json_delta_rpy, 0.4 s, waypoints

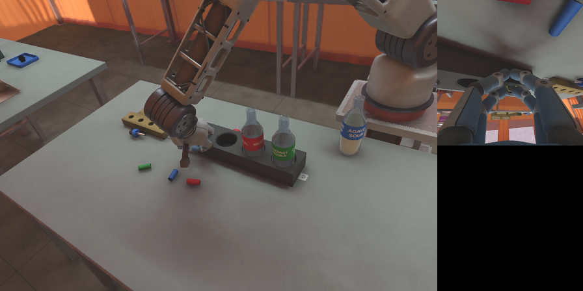R 670 -416 57, -51 -27 -82, 46 -89 1, 0, tips 19 -7 147, 18 7 147, -18 10 147, -18 -11 146. Base. Camera 1123 28 582, -58 -48 -66, -54 83 -13

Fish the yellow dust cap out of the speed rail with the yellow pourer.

{"arm": {"position": {"x": 0.0, "y": -0.1, "z": 6.0}, "rotation": {"roll": -2.4, "pitch": 4.3, "yaw": -0.1}, "thumb": {"thumb_x": 0.0, "thumb_y": 4.7, "thumb_z": -1.4}, "index": {"index_x": 0.0, "index_y": -6.1, "index_z": -1.6}, "middle": {"middle_x": 0.0, "middle_y": -6.4, "middle_z": -1.6}, "ring": {"ring_x": 0.0, "ring_y": 6.7, "ring_z": -1.5}}}
